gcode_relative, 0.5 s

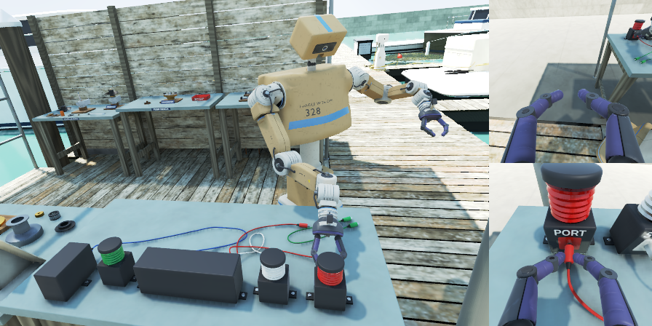R 600 -451 905, 60 -55 -57, -67 -74 0, 9, tips 0 -16 146, 0 10 146. L 405 370 1069, 72 -51 -47, -58 -81 -1, 23, tips 0 20 146, 0 -19 146. Base. Camera 1090 -943 1562, -81 42 -41, 49 87 -8

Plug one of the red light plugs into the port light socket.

T1 G91 G1 X10.2 Y-9.2 Z0.7 A0.0 B0.0 C0.0 S0.0
T1 M100 (thumb) 0.0 15.2 -12.8
T1 M100 (index) 0.0 -18.5 -20.5
T2 G91 G1 X-0.8 Y0.2 Z0.2 A0.0 B0.0 C0.0 S22.3
